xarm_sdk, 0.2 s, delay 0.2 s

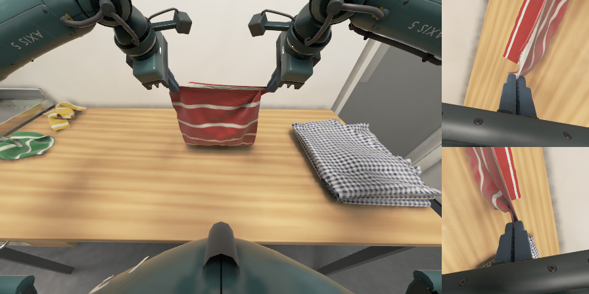R 505 -131 1125, 57 8 -82, 82 -7 56, 2. L 512 124 1120, 54 -16 -82, -84 -10 -54, 2. Base. Head 0 43. Camera 112 0 1278, 73 0 -68, 0 -100 0
right.set_servo_cartesian([504.8, -131.3, 1124.9, 145.5, -6.1, 89.6])
right.set_gripper_position(14)
left.set_servo_cartesian([512.4, 123.7, 1120.2, -146.9, -11.1, -90.4])
left.set_gripper_position(15)
base.move(0.0, 0.0, 0.0)
head.move(0.1, 43.1)

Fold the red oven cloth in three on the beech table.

right.set_servo_cartesian([444.2, -131.9, 1080.7, 152.4, -6.0, 89.5])
right.set_gripper_position(0)
left.set_servo_cartesian([450.8, 124.7, 1077.1, -153.5, -11.3, -90.6])
left.set_gripper_position(0)
